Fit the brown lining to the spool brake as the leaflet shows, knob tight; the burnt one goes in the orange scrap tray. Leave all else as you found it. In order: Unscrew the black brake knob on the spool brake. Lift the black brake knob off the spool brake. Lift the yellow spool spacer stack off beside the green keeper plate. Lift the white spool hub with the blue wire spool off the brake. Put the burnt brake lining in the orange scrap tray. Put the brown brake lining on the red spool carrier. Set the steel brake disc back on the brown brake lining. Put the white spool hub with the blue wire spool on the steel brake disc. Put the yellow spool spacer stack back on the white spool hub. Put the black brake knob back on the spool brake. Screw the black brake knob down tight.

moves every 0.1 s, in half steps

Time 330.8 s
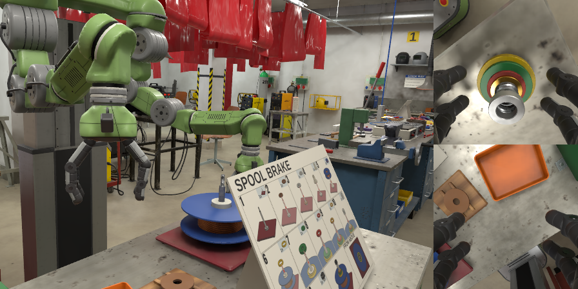C510 R458548397503600491404500473084t518450647i518550647m482550647r482450647e408506459 L534593530500600500596500528084t519550646i518451647m482450647r482549646e462528560

L500418500
L495408489500504500500t500498500i500504500m500504500r500496500
Re502498499 L488414469500514500500t500493500i500510500m500509500r500490500e508476487
L480426445500524500500t500499500i500501500m500501500r500499500e510482480
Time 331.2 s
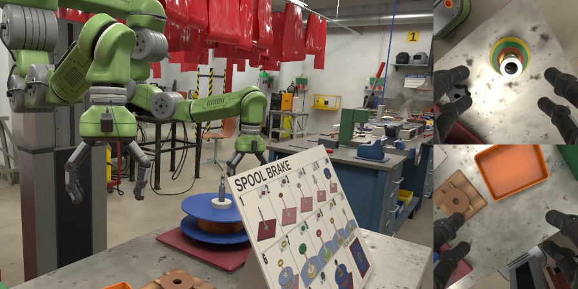C510 R458548397503600491404500473084t518450647i518550647m482550647r482450647e408506459 L532573525501600499598499522075t519546646i518456647m482455647r482544646e462522559

L473436423501532502500t500494500i500508500m500508500r500492500e513484471
L470442412501536502500t500501500i500501500m500501500r500501500e514480465
L469444411500536500500t499500500i500504500m500504500r500496500e516476461
L468444412498536501500t500493500i500512499m500512499r500488499e518474457
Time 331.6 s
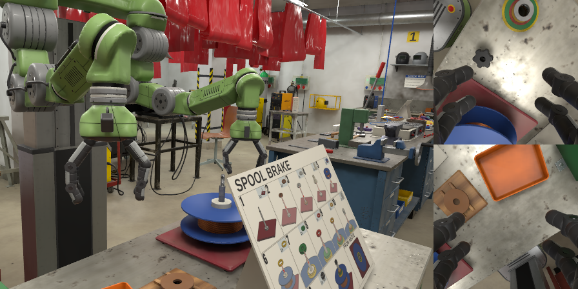C510 R459548397503600491404500473084t518450647i518550647m482550647r482450647e408506459 L527563509501600500600499499072t519546646i518458647m482458647r482542647e465518552

Re502502499 L468444412498536501500t500498500i500502500m500502500r500498500e517466455
L468446412498538501500t500493500i500509499m500509499r500492499
L469446411500538500500t500498500i500497500m500497500r500504500
L468454409500536500500t500499500i500499500m500499500r500500501
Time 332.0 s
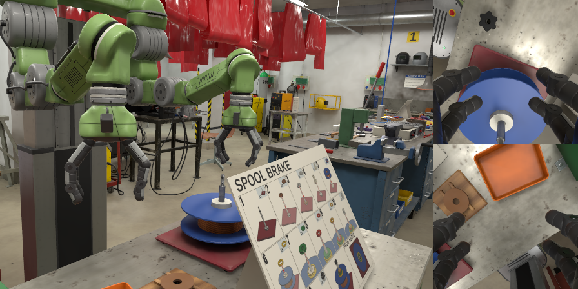C510 R458548397503600491404500473084t518450647i518550647m482550647r482450647e408506459 L520550487501600501595500468059t519539647i518465646m482465646r482536646e467510542

L467462405498536501500t500499500i500496501m500496501r500503501
L465476404498538501500
L465486404497536500500i500499500m500499500
L470494418497530500500
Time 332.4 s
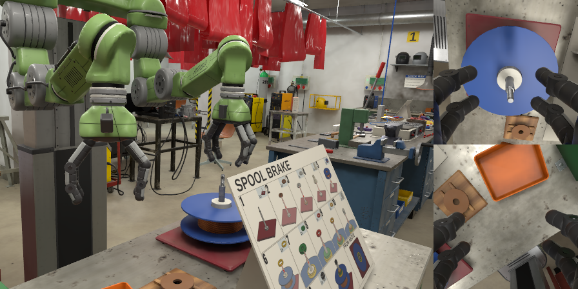C510 R458548397503600491404500473084t518450647i518550647m482550647r482450647e408506459 L512545466500600501583500444061t519538647i518462647m482462647r482537647e469503529

L479498441497522500500
L489498468497512500500
L496500491497504500500
hold
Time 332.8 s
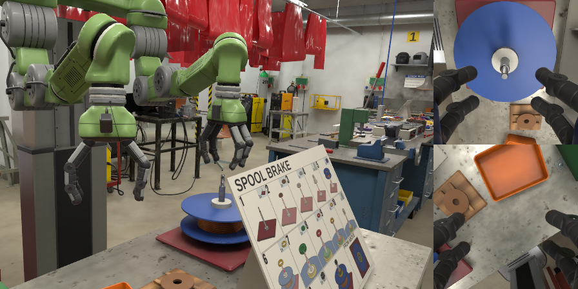C510 R458548397503600491404500473084t518450647i518550647m482550647r482450647e408506459 L510545459500600500578500438060t519538647i518462647m482462647r482538647e470501523

L499500506
hold
L500508503t500499500
L500524503
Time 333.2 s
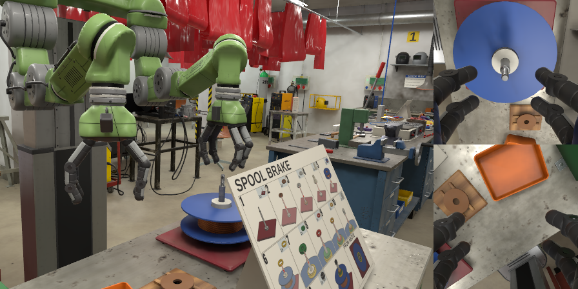C510 R458548397503600491404500473084t518450647i518550647m482550647r482450647e408506459 L510546459500600500578500438060t519538647i518462647m482462647r482538647e470502523

L500550503t500498500i500503500m500503500r500496500
L497578502t500494499i500510499m500510499r500490498
L497592502t500498500i500503500m500503500r500497500
L497586502i500499500m500499500r500502500
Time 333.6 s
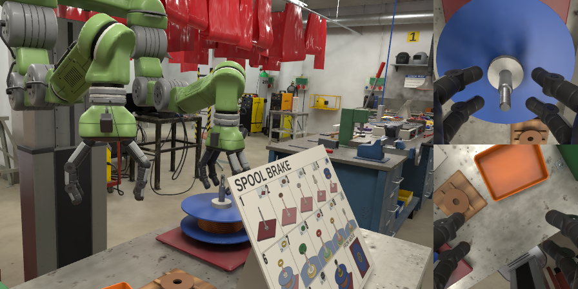C510 R458548397503600491404500473084t518450647i518550647m482550647r482450647e408506459 L510563459500600500578500438051t519534646i518468646m482468646r482532646e469512524

L497566502t500502501
L497542502499502498500t500501500
L498522504t500495500i500505500m500505500r500495500
Li500505500m500505500r500495500
